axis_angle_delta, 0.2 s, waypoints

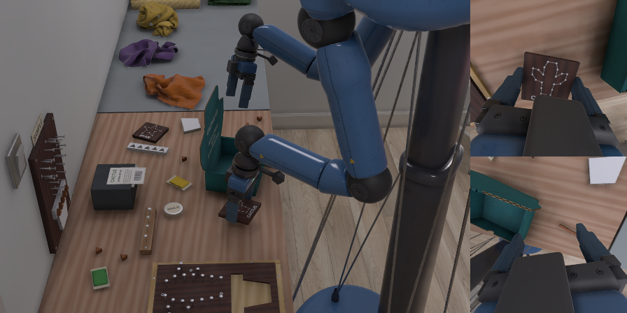R 521 -115 158, 4 29 -96, 82 -55 -14, 94. L 295 212 58, 14 2 -99, 16 -99 0, 86. Base. Camera -461 1323 1173, 46 -67 -58, -83 -56 -1

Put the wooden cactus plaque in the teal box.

right position: 0.0 0.0 0.0
left position: 2.2 -3.5 2.9; rotation: -0.42 0.09 0.90 1.7; gripper: 8.2
base: 0.0 0.0 0.0
